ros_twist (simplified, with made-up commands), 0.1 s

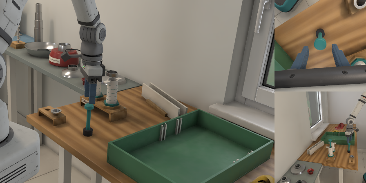R 535 16 146, 0 0 -100, 64 77 0, 51. Camera -458 -668 639, 83 42 -36, 48 -87 9

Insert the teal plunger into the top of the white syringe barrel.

twist: {linear: {x: -0.007, y: 0.002, z: -0.042}, angular: {x: 0.00, y: 0.00, z: 0.00}}
gripper: {position: 0.051}
